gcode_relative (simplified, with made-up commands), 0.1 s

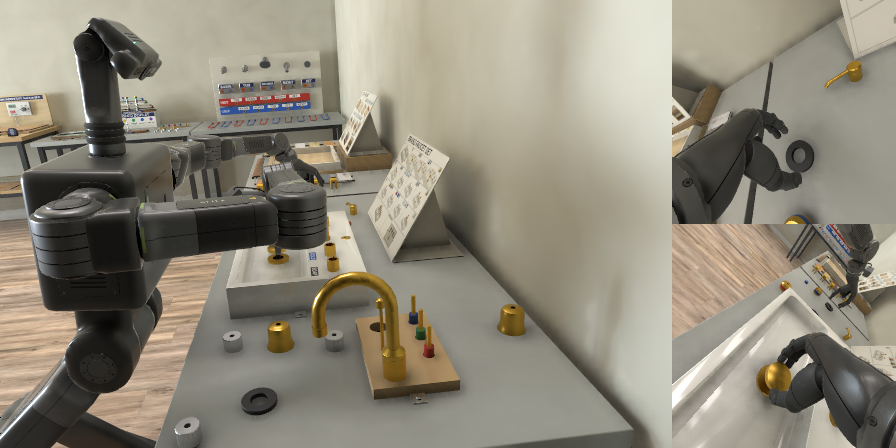R 292 257 73, 0 0 -100, -13 99 0, 41, tips 15 17 124, 24 74 125, 6 74 125, -10 42 56, -22 42 51. L 399 800 50, 1 0 -100, -92 -38 -1, 65, tips 15 -7 125, 24 -86 126, 6 -86 126, -10 -40 66, -21 -39 60. Base. Camera 361 -895 519, 7 94 -33, 99 -10 -6

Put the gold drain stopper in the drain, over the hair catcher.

T1 G91 G1 X0.1 Y0.2 Z-1.7 A0.2 B-0.1 C0.0 S26.8
T2 G91 G1 X0.0 Y0.0 Z0.0 A0.0 B0.0 C0.0 S64.5
